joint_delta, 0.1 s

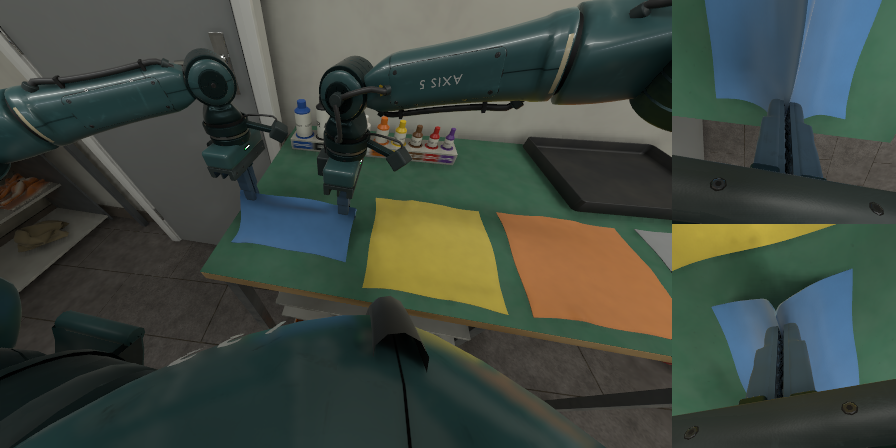R joints 113 2 -108 86 -65 75 -10, 421 64 80, 0 0 -100, -100 4 0, 2. L joints 97 59 -90 110 97 -95 -41, 424 261 79, -2 -1 -100, -100 5 2, 2. Torso joints 264. Base. Head 12 49. Camera 106 16 390, 65 13 -75, 20 -98 0

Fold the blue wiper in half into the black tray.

R520504521488520531490498 L524496520492524468502499 B500500500 E501500
